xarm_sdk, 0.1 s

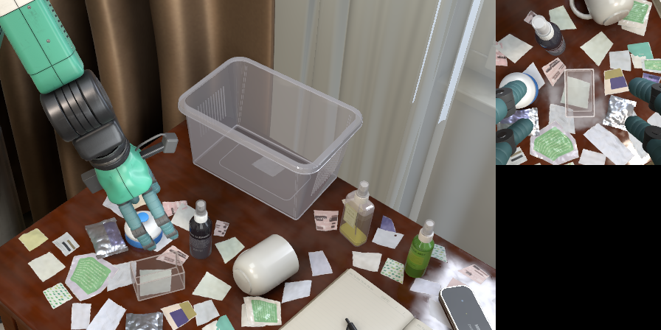R 396 457 178, -9 33 -94, 96 27 0, 83, tips 18 -50 147, 18 49 147, -18 49 147, -18 -49 147. Camera 1154 497 1014, -71 10 -69, 9 99 5
arm.set_servo_cartesian([395.7, 457.2, 177.8, -179.8, -20.1, 105.4])
arm.set_gripper_position(561)
arm.move_thumb(18.4, -49.9, 147.0)
arm.move_index(18.4, 49.3, 146.7)
arm.move_middle(-18.4, 49.3, 146.7)
arm.move_ring(-18.4, -49.3, 146.7)

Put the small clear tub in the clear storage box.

arm.set_servo_cartesian([395.7, 457.2, 174.3, -179.9, -20.1, 105.4])
arm.set_gripper_position(562)
arm.move_thumb(18.4, -49.1, 146.9)
arm.move_index(18.4, 49.7, 146.7)
arm.move_middle(-18.4, 49.7, 146.7)
arm.move_ring(-18.4, -49.7, 146.7)
